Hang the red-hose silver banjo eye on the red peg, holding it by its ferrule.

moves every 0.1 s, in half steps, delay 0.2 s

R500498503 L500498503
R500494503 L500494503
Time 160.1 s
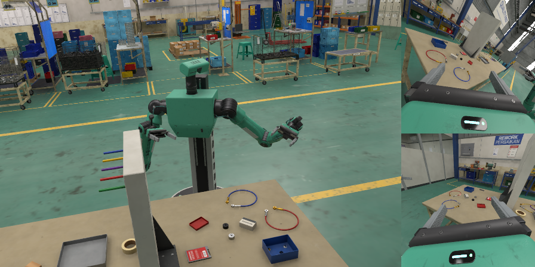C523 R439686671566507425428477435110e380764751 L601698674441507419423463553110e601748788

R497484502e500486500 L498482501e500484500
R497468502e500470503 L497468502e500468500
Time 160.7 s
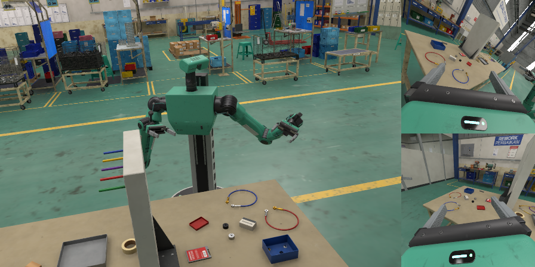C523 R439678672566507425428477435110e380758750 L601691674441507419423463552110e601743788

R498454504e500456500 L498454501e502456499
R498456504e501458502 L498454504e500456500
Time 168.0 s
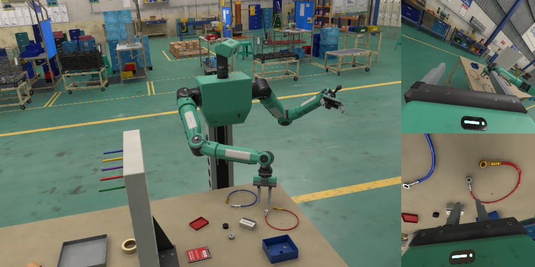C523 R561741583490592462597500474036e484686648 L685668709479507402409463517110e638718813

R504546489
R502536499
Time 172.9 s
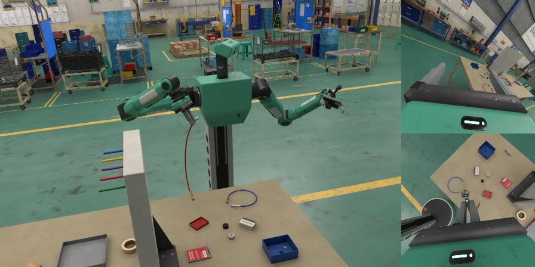C523 R478641614545586476458497409009e388640675 L685668709479507403409463517110e639719812

R397490536489520479500
R398492535487520480500
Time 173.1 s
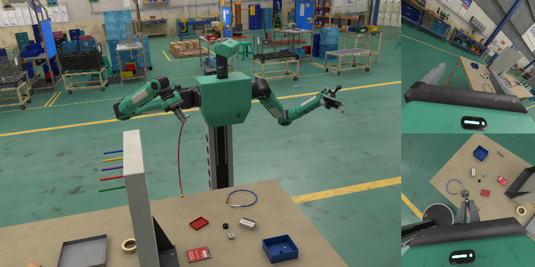C523 R467640618550581469451497413009e379643687 L685668709479507403409463517110e639719812

R403494534487520480500
R407494533487518480500
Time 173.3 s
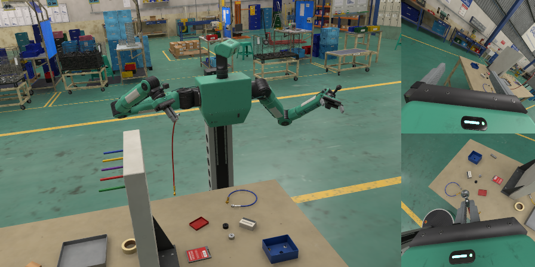C523 R459639621552577463445497416009e372644701 L685668709479507403409463517110e639719812

R419494529488514484500
R430494524490514487500
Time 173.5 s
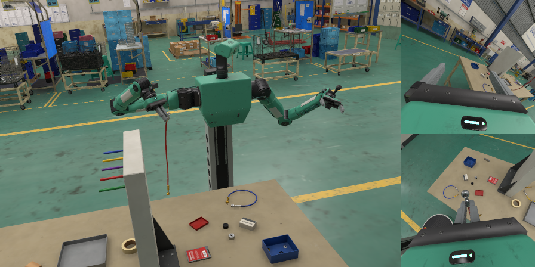C523 R446638625556569454438498422009e367645716 L685668709479507402409463517110e639718812

R448496517493510490500
R460498513494508492500e498508550
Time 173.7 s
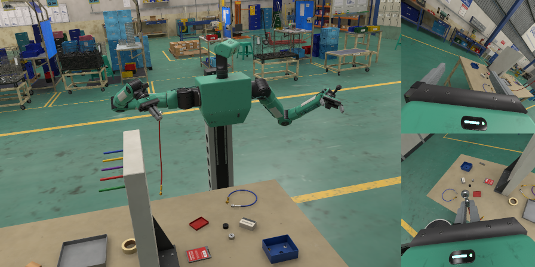C523 R437638628557563448434498425009e365645729 L685668709479507402409463517110e639718812

R479498509
R492498503499502498500
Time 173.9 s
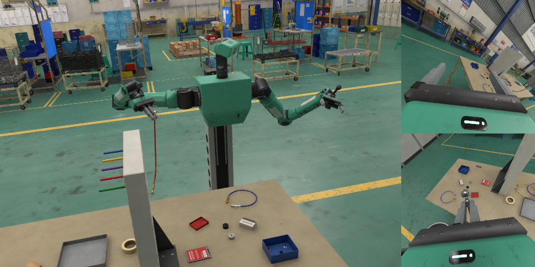C523 R431638630557560444431499428009e365645737 L685668709479507402409463517110e639718812

hold
hold
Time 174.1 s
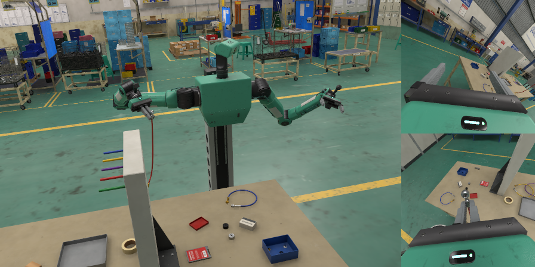C523 R428637631557558442429499429009e365646740 L685668709479507402409463517110e639718812

hold
hold
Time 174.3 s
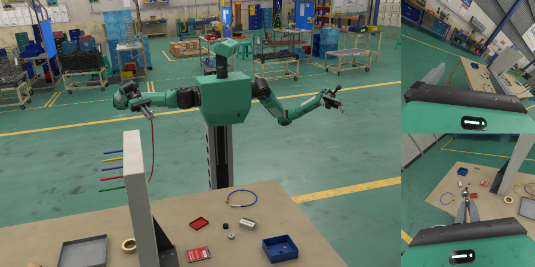C523 R428638631557558442429500430009e365646740 L685668709479507402409463517110e639718812

R501498504
hold
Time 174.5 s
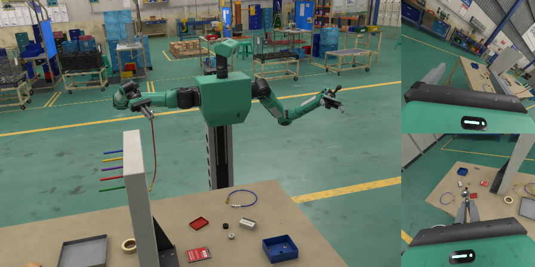C523 R428638631557558442429500430009e365646740 L685668709479507402409463517110e639718812

hold
hold
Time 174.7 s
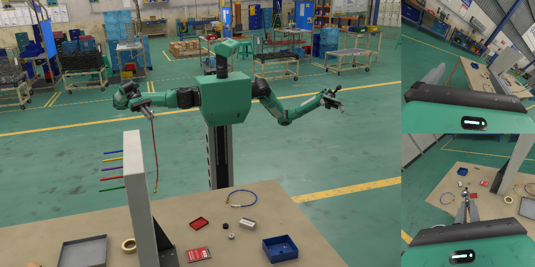C523 R428638631557558442429500430009e365646740 L685668709479507402409463517110e639718812

hold
hold
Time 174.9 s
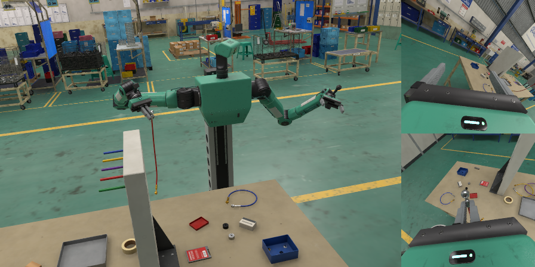C523 R428638631557558442429500430009e365646740 L685668709479507402409463517110e639718812

hold
hold
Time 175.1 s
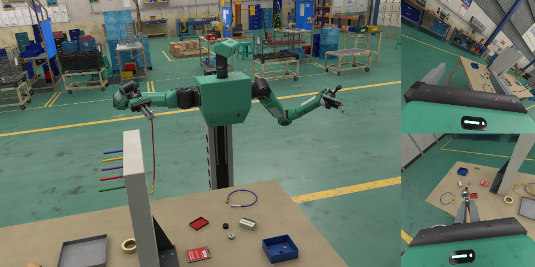C523 R428638631557558442429500430009e365646740 L685668709479507402409463517110e639718812

hold
hold
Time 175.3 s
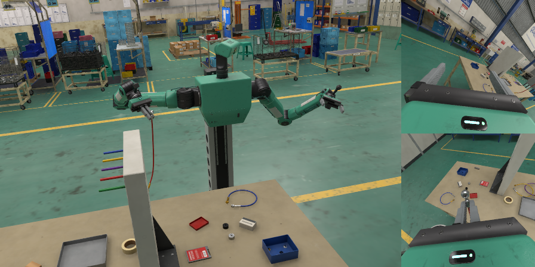C523 R428638631557558442429500430009e365646740 L685668709479507402409463517110e639718812

hold
hold
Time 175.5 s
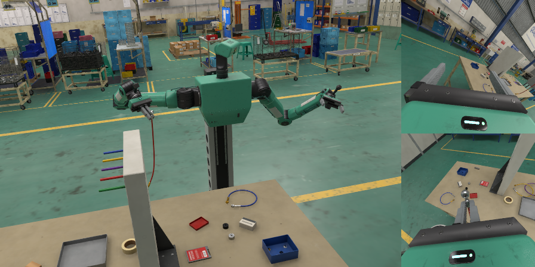C523 R428638631557558442429500430009e365646740 L685668709479507402409463517110e639718812

hold
hold
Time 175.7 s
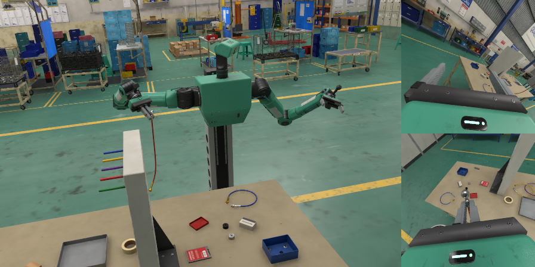C523 R428638631557558442429500430009e365646740 L685668709479507402409463517110e639718812

hold
hold
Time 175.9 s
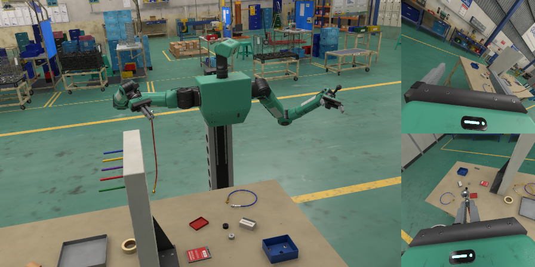C523 R428638631557558442429500430009e365646740 L685668709479507402409463517110e639718812

hold
hold
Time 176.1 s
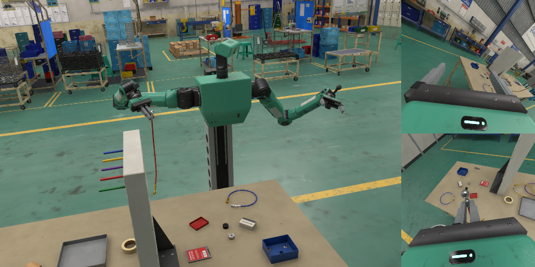C523 R428638631557558442429500430009e365646740 L685668709479507402409463517110e639718812

hold
hold
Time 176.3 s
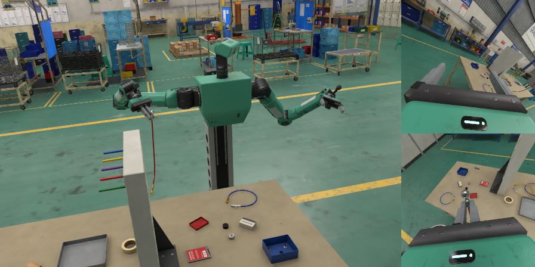C523 R428638631557558442429500430009e365646740 L685668709479507402409463517110e639718812

hold
hold
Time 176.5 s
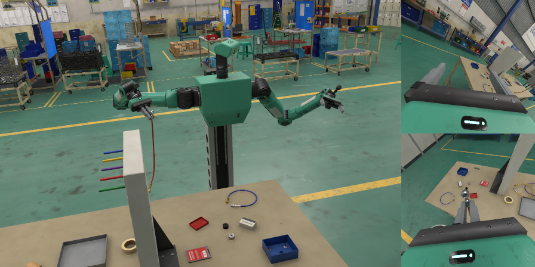C523 R428638631557558442429500430009e365646740 L685668709479507402409463517110e639718812

hold
hold
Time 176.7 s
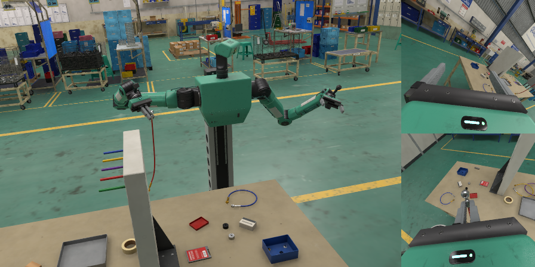C523 R428638631557558442429500430009e365646740 L685668709479507402409463517110e639718812

hold
hold
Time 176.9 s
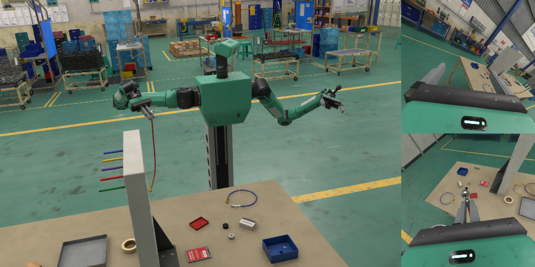C523 R428638631557558442429500430009e365646740 L685668709479507402409463517110e639718812

hold
hold
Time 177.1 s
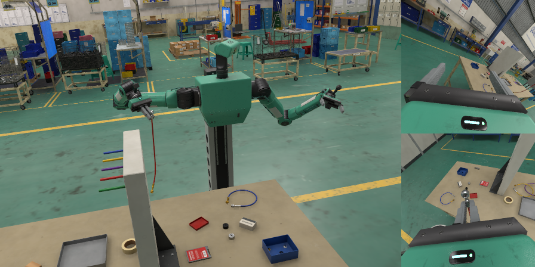C523 R428638631557558442429500430009e365646740 L685668709479507402409463517110e639718812

hold
hold
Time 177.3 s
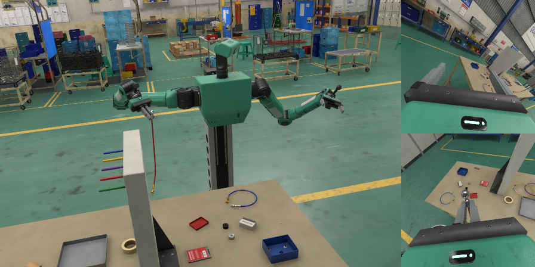C523 R428638631557558442429500430009e365646740 L685668709479507402409463517110e639718812

hold
hold
